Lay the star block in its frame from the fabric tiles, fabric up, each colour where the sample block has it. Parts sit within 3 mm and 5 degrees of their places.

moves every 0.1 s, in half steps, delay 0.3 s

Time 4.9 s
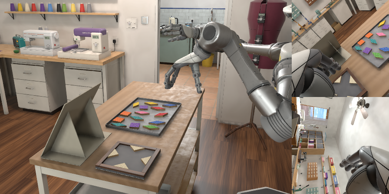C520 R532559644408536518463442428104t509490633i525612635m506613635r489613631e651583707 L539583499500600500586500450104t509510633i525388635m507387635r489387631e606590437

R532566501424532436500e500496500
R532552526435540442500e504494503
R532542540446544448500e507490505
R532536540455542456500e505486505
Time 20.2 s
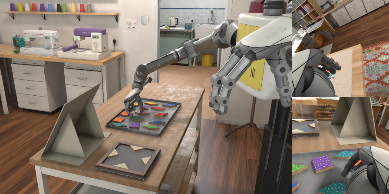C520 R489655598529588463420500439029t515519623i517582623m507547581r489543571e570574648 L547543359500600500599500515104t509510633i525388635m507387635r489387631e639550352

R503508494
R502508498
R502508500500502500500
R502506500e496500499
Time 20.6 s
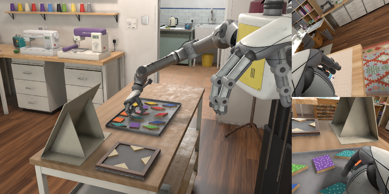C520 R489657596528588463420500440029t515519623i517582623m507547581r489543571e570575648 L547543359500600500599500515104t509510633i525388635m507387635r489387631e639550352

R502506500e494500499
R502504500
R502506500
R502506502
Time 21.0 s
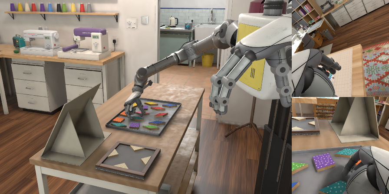C520 R489659596528588463420500440029t515519623i517582623m507547581r489543571e570576647 L547543359500600500599500515104t509510633i525388635m507387635r489387631e639550352

R502506502
R502504500
R502506500
R502506500
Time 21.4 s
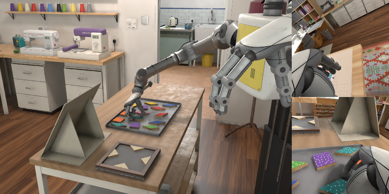C520 R489661596528588463420500440029t515519623i517582623m507547581r489543571e570577647 L547543359500600500599500515104t509510633i525388635m507387635r489387631e639550352

R502498500
hold
hold
hold
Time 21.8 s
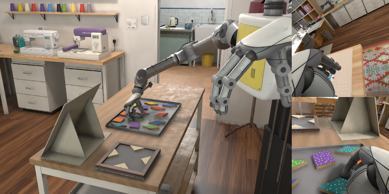C520 R489662596528588463420501440029t515519622i517582623m507547581r489543571e569577647 L548543359500600500599500515104t509510633i525388635m507387635r489387631e639550352

hold
hold
R500492498t500502500i500499500
R500488498498498502500t500503499i500497499m500500499
R502490500t500506499i500494499m500500497r500500497
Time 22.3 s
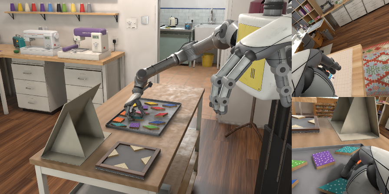C520 R489661596528588463420500440029t515519622i517582623m507547581r489543571e570577647 L547543359500600500599500515104t509510633i525388635m507387635r489387631e639550352

R504496501500500500500t500501500i500500501m500500499r500501500
Rt500498501i500502501m500500501r500500501
hold
hold
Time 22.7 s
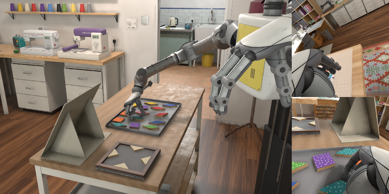C520 R489660596528588462420499440024t515522622i517578623m507547579r489543571e570577647 L547543359500600500599500515104t509510633i525388635m507387635r489387631e639550352

hold
Rt501504500i500496500
Rt501506500i500495500
Ri500495500
Rt501505500i501495500
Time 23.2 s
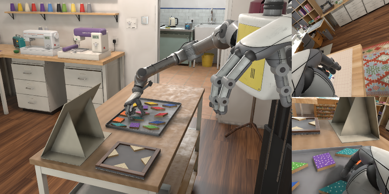C520 R489660596528588462420500440027t515521623i517580624m507547580r489543571e570577647 L547543359500600500599500515104t509510633i525388635m507387635r489387631e639550352

Rt501505500i501495500
Rt501505500i501495500
Rt500501499i500499499
Rt500504498i500496498m500500498r500500498
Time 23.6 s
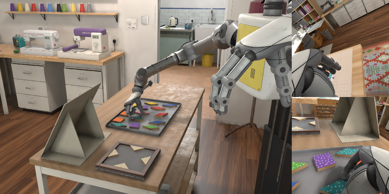C520 R489660596528588462420500440016t516527623i518574624m507547580r489543571e570577647 L547543359500600500599500515104t509510633i525388635m507387635r489387631e639550352

Rt500505498i500495498m500500496r500500497
Rt500505499r500500497
R502494500t500504499i500497499m500500497r500500497
R502482500t500503499m500500497r500500497
R506472491500494500500m500500497r500501498
R515468474500486500500r500501498
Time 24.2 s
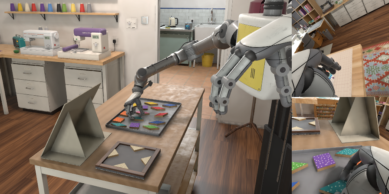C520 R489660596528588462420500440015t516528622i518572623m507547577r489543569e570577647 L547543359500600500599500515104t509510633i525388635m507387635r489387631e639550352

R524470455500478500500
R531478436500470500500
R533488425500464500500
R530492418498464500500
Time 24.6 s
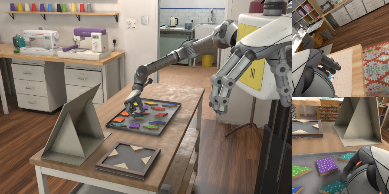C520 R490655593530588464423500436015t516528622i518572623m507547573r489544566e570574648 L547543359500600500599500515104t509510633i525388635m507387635r489387631e639550352

R529496414498464500500e462520475
R525496411500464500500
R519496410500464500500
R515498409500464500500
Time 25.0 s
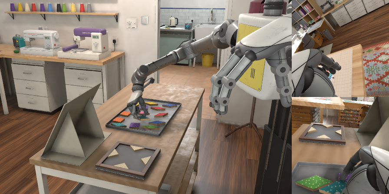C520 R498652578538588472441500419015t516528622i518572623m507547573r489544565e565576646 L547543359500600500599500515104t509510633i525388635m507387635r489387631e639550352

R512498409500464500500
R506498408500464500500
R499496409500464500500
R493496408500464500500
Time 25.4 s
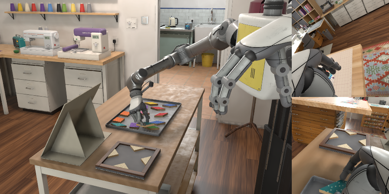C520 R502652559544589484465500406015t516528622i518572623m507547573r489544565e555581638 L547543359500600500599500515104t509510633i525388635m507387635r489387631e639550352

R489498409500464500500
R485498410500464500500
R481498411500466502500t500504500i501496499
R476500413500466502500m500501499r500501499
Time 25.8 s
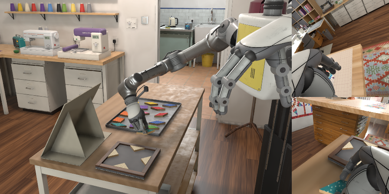C520 R503652539547588496492500400015t516528622i518572623m507547573r489544565e541588623 L547543359500600500599500515104t509510633i525388635m507387635r489387631e639550352

R473500420500466502500t500505499i501495499m500501498r500501498
R474502429500468502500t500506498m500501497e444488391
R478504441500474502500t500506498i500494498r500501498
R483506459500480500500t500506499
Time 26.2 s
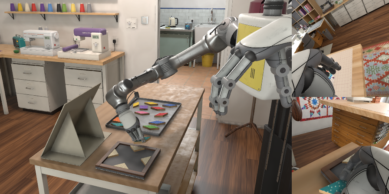C520 R498652520546588509519500402015t516529623i518572623m507547573r489545565e527591601 L547543358500600500599500515104t509510633i525388635m507387635r489387631e639550352

R490506478500488500500
R495502491
R500498500t500505498i501495498
R502498502500500502500t500503499i501496499m500500501r500499501
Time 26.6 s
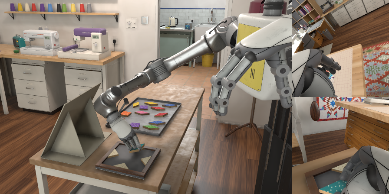C520 R493653507544588518539500408015t516529622i518572624m507548570r489546562e517589580 L547543358500600500599500515104t509510633i525388635m507387635r489387631e639550352

Rm500499502r500499502
R504498503t500504499
R508500503500500498500t500504499m500500502r500500502
R511500506501500496500
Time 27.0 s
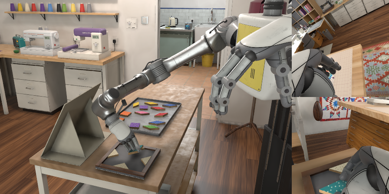C520 R492654506543588519541500409015t516529622i518572624m507548570r489546562e517589577 L547543359500600500599500515104t509510633i525388635m507387635r489387631e639550352

R509502506499500496500
R503506505
R502508502
hold
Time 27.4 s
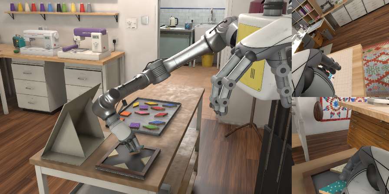C520 R493654506544588519541500409015t516529623i518572624m507548573r489545565e517589578 L547543358500600500599500515104t509510633i525388635m507387635r489387631e639550352

R504504501
R504504503
R503504505
R501504504
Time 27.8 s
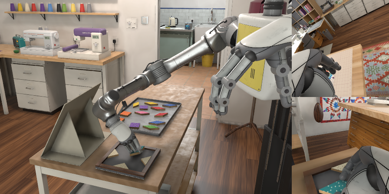C520 R494655506545587519541499409015t516529623i518572624m507548573r489545565e517590577 L547543358500600500599500515104t509510633i525388635m507387635r489387631e639550352

R501506504
R504504503
R504502503t500503500i500498500
hold
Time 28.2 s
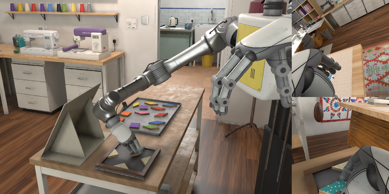C520 R494657506545587519541499409015t516529623i518572624m507548573r489545565e518591577 L547543358500600500599500515104t509510633i525388635m507387635r489387631e639550352

Rt500503499
Rt500504499i500499500
Rt500505499i500498500m500500499r500500499
R502498500505500497500t500504499
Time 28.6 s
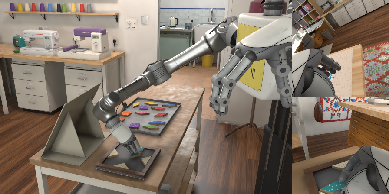C520 R494657507545587519541498409008t517532622i519566622m507548573r489545565e518591577 L547543358500600500599500515104t509510633i525388635m507387635r489387631e639550352

R502494500509502495500t500504499i500498500m500500498r500500498
R500494502507502495500i500498500m500500498
R497496504502502498500t500502500
R499498504t499497502i499503502m500499505r500499504
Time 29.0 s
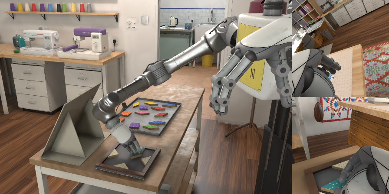C520 R494657506546586520541500409003t517537621i519564622m507548572r489545564e518591576 L547543359500600500599500515104t509510633i525388635m507387635r489387631e639550352

R501500504t500500502i500500502m500499510r500498509
R502500502t500503501i500497501
Rt501505500
R502498502t501506500i500495500r500500501
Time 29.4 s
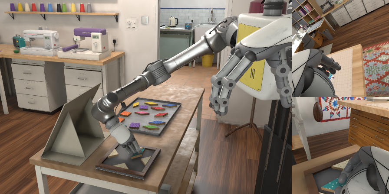C520 R494657507548585522539501408002t517537622i519564623m507547573r489544565e517590575 L547543358500600500599500515104t509510633i525388635m507387635r489387631e639550352

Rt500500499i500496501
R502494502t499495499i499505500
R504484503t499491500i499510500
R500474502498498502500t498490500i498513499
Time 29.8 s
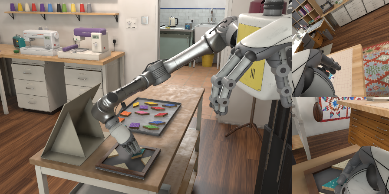C520 R493657507548585522539501408000t518542623i519560624m507547580r489543572e517590575 L547543358500600500599500515104t509510633i525388635m507387635r489387631e639550352

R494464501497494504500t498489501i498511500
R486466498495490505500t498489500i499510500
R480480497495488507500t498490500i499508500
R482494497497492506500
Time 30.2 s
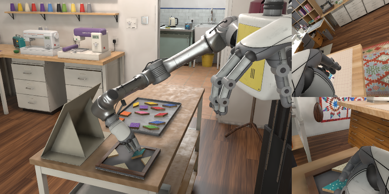C520 R493653507547586522540501409010t517532622i518570623m507547580r489543572e517589576 L547543358500600500599500515104t509510633i525388635m507387635r489387631e639550352

R490498500498496502500
Rt500499500i500501500
hold
hold
